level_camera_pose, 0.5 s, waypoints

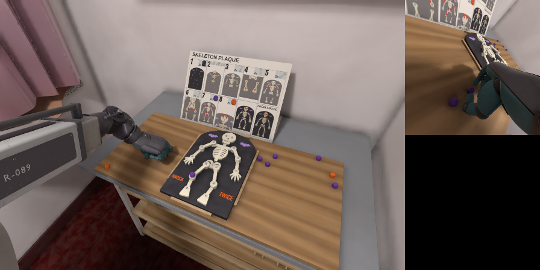R -195 599 564, 0 100 -1, 100 0 7, 9, tips 18 28 104, 18 68 105, 6 36 87, -9 32 78, -18 32 70. Base. Camera 1382, -4 66 75, 100 6 0
R451650391500600499600500507009t500500500i500500500m500500500r500500500l500500500 B500500500

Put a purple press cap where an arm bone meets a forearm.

R451653391500600499600500507001t500505500i501492499m500500499r500500499l501500500
